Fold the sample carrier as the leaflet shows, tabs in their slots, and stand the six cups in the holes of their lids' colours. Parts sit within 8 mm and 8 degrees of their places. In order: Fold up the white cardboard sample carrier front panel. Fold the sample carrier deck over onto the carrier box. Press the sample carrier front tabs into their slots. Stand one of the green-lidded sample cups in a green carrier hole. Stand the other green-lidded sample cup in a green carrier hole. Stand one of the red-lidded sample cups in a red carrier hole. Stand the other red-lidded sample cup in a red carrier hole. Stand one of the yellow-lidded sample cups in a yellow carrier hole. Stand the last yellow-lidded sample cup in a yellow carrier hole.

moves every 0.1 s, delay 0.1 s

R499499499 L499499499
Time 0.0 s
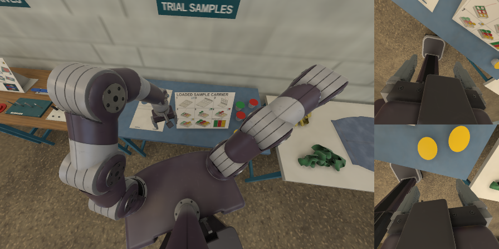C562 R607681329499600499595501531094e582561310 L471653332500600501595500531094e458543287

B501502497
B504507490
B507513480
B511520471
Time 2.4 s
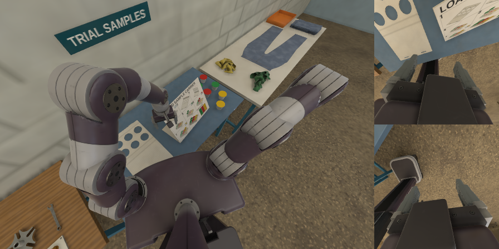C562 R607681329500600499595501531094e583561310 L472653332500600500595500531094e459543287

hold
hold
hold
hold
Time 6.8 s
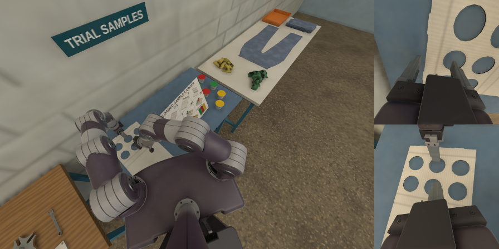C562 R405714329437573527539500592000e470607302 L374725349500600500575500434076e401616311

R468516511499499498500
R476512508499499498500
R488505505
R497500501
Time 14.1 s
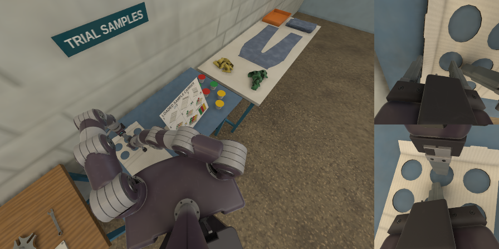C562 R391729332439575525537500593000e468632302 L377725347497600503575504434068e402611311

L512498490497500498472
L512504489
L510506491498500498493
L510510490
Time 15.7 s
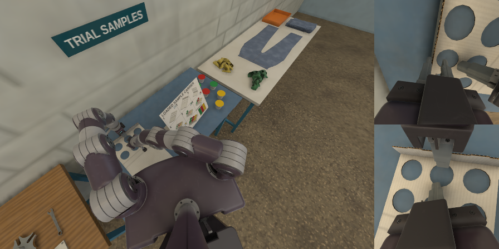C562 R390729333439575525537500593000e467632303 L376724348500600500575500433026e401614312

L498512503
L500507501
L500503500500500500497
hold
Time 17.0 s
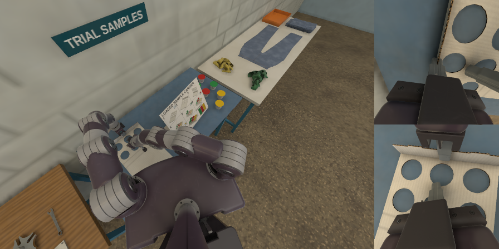C562 R392727332439576524537500593000e467626302 L375728349500600500574500433002e402618311

R532474485 L501501499
R541484482 L497501502502500502500
R545495482 L493501506503500503500
R546500482 L490501509504500504500
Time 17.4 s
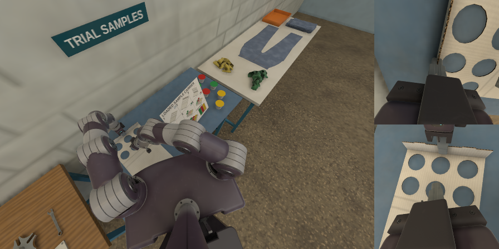C562 R404718326439575525537500593000e468612301 L374728349499600500574501433002e402619311

R547500482 L489501510504500505500
R547500481 L489501509504500504500
R547500482 L488501509504499504500
R547501482 L488501509504499505500
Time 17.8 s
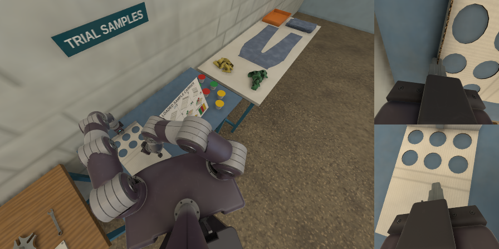C562 R426718318439576524537500593000e473606300 L369728354494600506574508433002e401621310

R546502482 L490501508503500504500
R540508484 L495501505
R531516487
R520519490 L500501500
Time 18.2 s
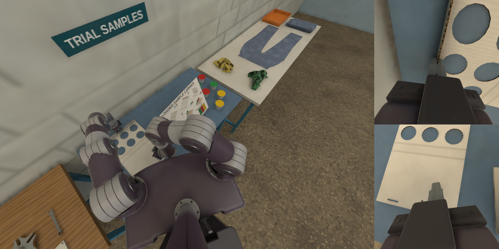C562 R443719312439576524537500593000e475607299 L366728357490599509574513434002e401623310

R509516494
R504511497
R502506499
R501504500
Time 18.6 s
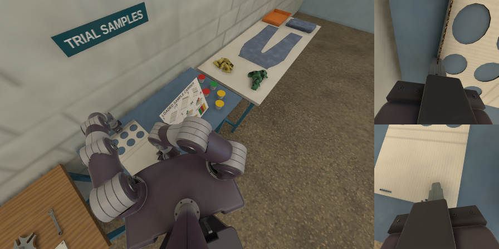C562 R448727309439576524537500593000e476615298 L365728357490599509574513434002e401623310

R501503500 L501501499500500501500
R501503500
R501503499
R501504499
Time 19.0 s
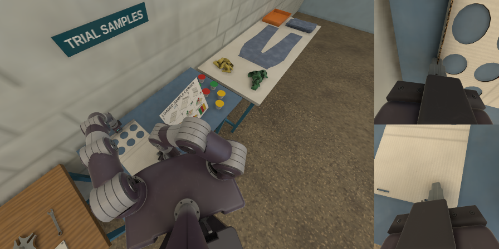C562 R448728309439576524537500593000e476616298 L365728357490599509574514434002e401623310

R501505499500499500500
hold
hold
R501507499 L503489498
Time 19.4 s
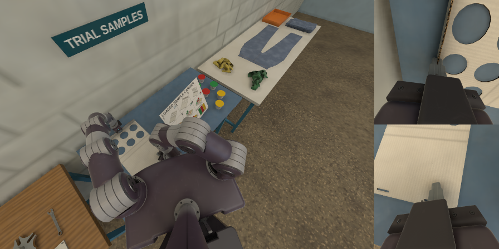C562 R447728310438575525536500593000e476617298 L365728357489599509574514434002e401624310

R501509499 L505477496
L508468493500500500500
L512465489500500500500
L516464486499500500500
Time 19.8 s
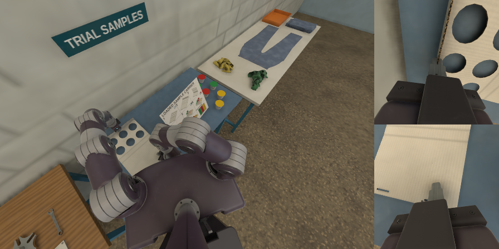C562 R448729309438575525536499593000e476617298 L366719356487599511574517434002e401612311

L520466483499500499500
L523469480498500499500
L525471478497500498500
L527474476497500497500
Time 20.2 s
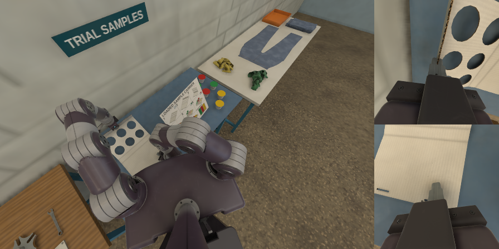C562 R448729309438575525536499593000e476617298 L371701352483597515573523435002e405587308

L529477475
L529479475496500497500
L529481475
L527486476
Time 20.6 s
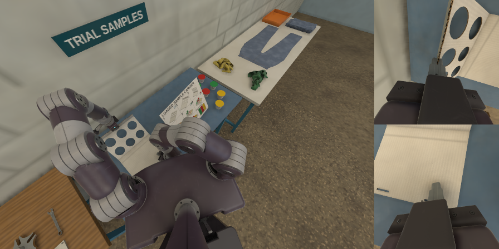C562 R448728310438574525536499593000e476617299 L380689344484597515573522435002e410572304

L522491481
L506502496496500497500
L490513511495500496500
L479522520494500495500
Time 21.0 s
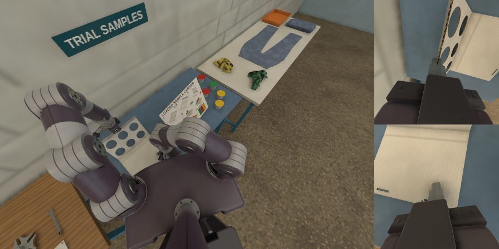C562 R447728310438574525536499593000e475617299 L384686340486598513573519435002e410571304

L476528522494500494500
L478531521494500494500
L481532518494500494500
L485530514495500495500
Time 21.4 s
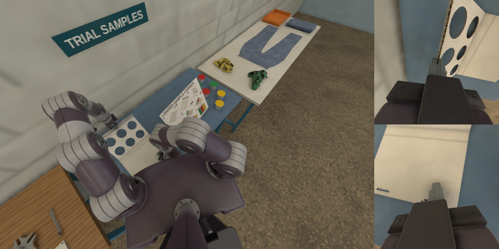C562 R448728309438575525536499593000e476617298 L374697349495600504574507434002e403591309

L490524510497500496516
L496514504
L499505501
hold
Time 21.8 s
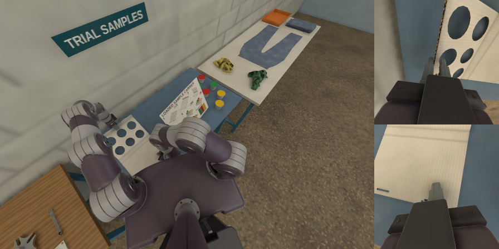C562 R448728309438575525536500593000e476617298 L370705353500600500574500433018e400602311

hold
hold
hold
hold
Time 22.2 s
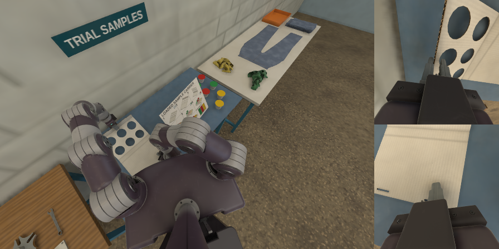C562 R447728310438574525536499593000e476617298 L370705353500600501575501433018e400602311

L500500501
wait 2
L500500500
hold
L500501499499500500532
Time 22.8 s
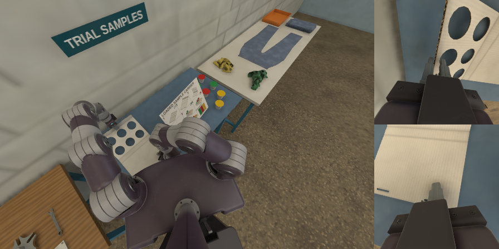C562 R447728310438574525536499593000e476617298 L369705353500600501575501433018e400602311

L504505496
L507510494
L506515495
L503520498
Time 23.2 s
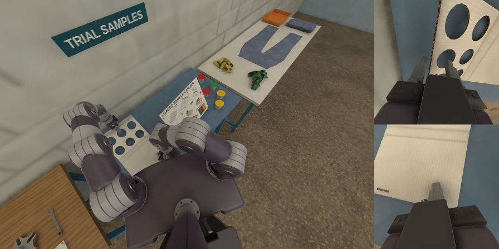C562 R447728310438574525536499593000e476617298 L371710351500600500575500433050e400604311

L501519499
L501516498
L503510497
L505503496
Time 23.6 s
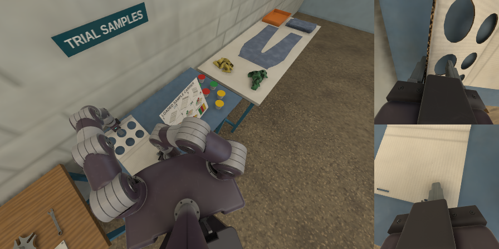C562 R448728310438575525536500593000e476617298 L372717350500600500575500433050e400610311

L507494494
L509486492
L513479489
L516474486
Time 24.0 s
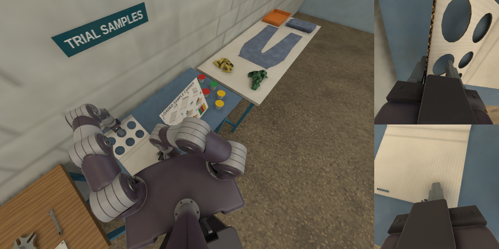C562 R448728310438575525536500593000e476617298 L374712349499600500575501433050e401604311

L521469481
L526468477
L530470474
L533473471499500499500
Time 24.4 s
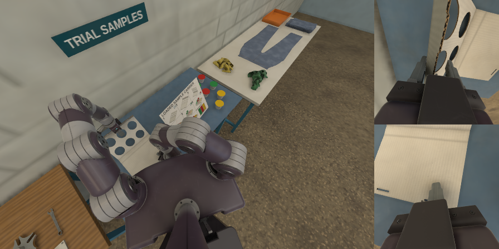C562 R447728310438574525536499593000e476617298 L383699341499600501575502433050e405587309

L535479469
L536484468
R501509500 L537491467
L538498466
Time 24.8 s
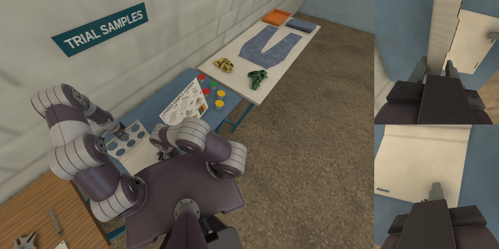C562 R447728310438574525536499593000e476617299 L400690326499600501575502433050e414569303

L538505466
L536510467
L533514470
L529516474
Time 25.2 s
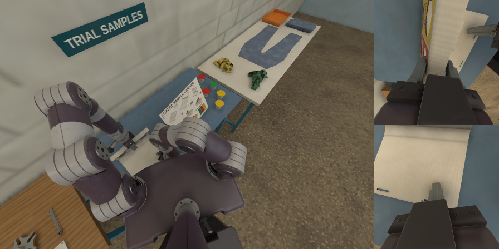C562 R447728310438574525536500593000e476617299 L416694312499600501575501434050e420568302

L524517479
L518515483
L510509491
L503502497
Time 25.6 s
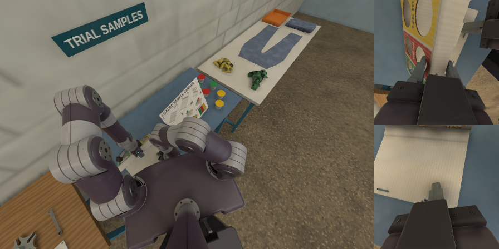C562 R447728310438574525536500593000e476617298 L424700305499600500575501434050e424574305

Le513502462
Le513502462
hold
hold
L504504497
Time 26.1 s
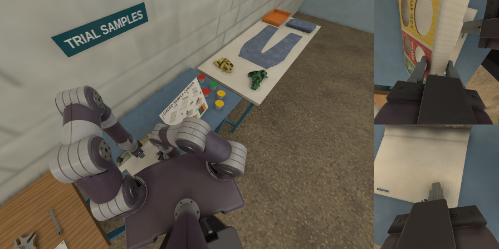C562 R447728310438574525536500593000e476617299 L424700305500600500575500434050e424574305

L508508493
L509510492
L509510493
L505508496
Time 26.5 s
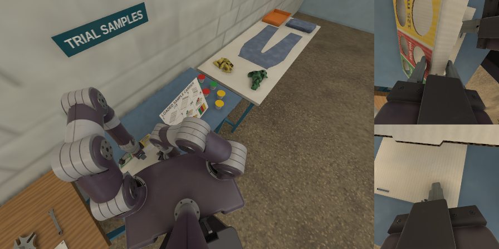C562 R447728310438574525536500593000e476617299 L427704302499600500575500434050e426578307

L501506500500500500486
L498504503
L496502504500501500478
L497501503
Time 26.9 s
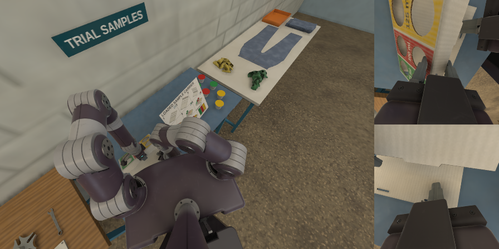C562 R447728310438574525536500593000e476617299 L426706303498600501575502434044e425580308

L499501501
L502500499498501498490
L502499499499501498475
hold
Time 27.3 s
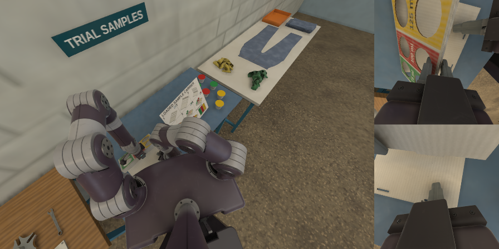C562 R448728310438575524536500593000e476617298 L426707303499600500575501434031e424580308

hold
L503498499
L506494496498501498500
L509490493496501497500
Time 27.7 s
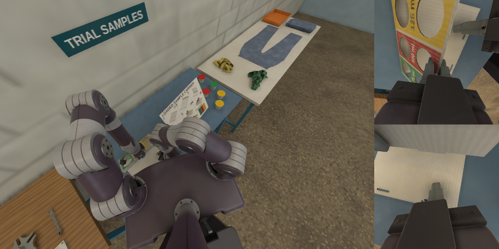C562 R448728310438575524536500593000e476617298 L426706303500600501575501434017e425579307

L512488490495501496500
L514489489494502494500
L515491489494502493500
L515494488494502494500
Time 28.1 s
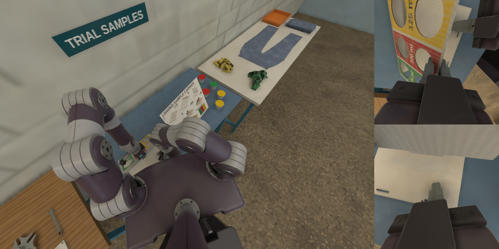C562 R448728310438575525536499593000e476617299 L429702301504600496576494435018e425575307

L516497487494502494500
L514499488495502495500
L507501495498502498500
R500507501 L499503501
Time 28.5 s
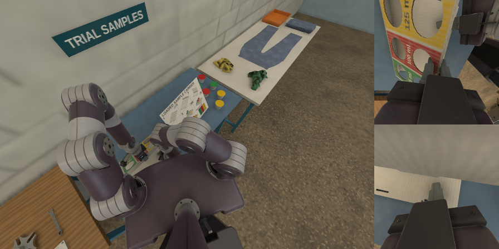C562 R448728310438575524536499593000e476617299 L434701297510599492575487435019e426575309

R502498504499501499500 L495504506500502501500
R505486508499503499500 L494504507501502502500
R510472516500506499500 L497502504
R517466523500509499500 L500501501
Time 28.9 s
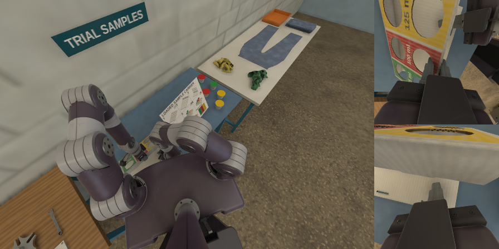C562 R449726311439576525538500592000e477613299 L431702298508599493574489434019e424576308

R525472532499512498500 L504507497
R527481539498515496500 L507514494501500502500
R511484540495512493500 L509522492
R490485537493507489500 L510528490499501500500
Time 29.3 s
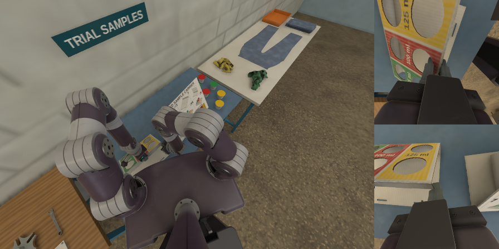C562 R458714326449579533555500583000e483597311 L432706298505600495575493434019e427582309

R472491524491501486500 L508531491500500500500
R458496510491497486500 L506531493501501501500
R454502497492494487500 L504527494
R457507490493492489500 L502520496500500500500
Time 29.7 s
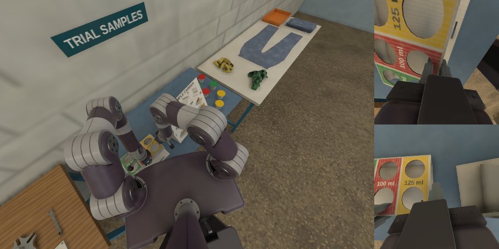C562 R444711334466591523555500584000e478592311 L435720294504600496574495433020e429596312

R467508490495493492500 L501511498
R478505493497496495500
R485503494498497496500
R492502496
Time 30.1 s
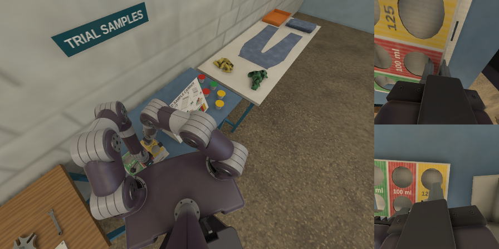C562 R432714331475596513547500588000e471596310 L436724294503600497574496433018e430599312

R498500497
Re487494505
Re487494506
Re487494506
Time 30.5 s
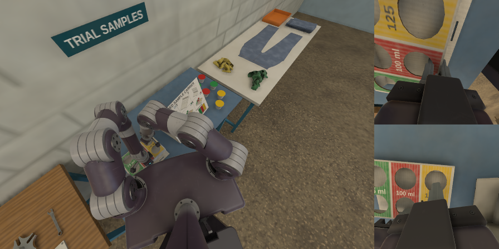C562 R430715330476596513546500589000e471596309 L436724294503600497574495433018e430599312

Re487494506
Re487494506
Re489495505
R501500498
Re487494506
R500499499e486494506
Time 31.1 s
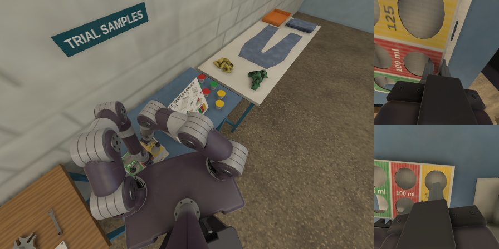C562 R430715330476596513546500589000e471597309 L436724294503600497575495433018e430599312

Re486493507
hold
hold
hold
hold
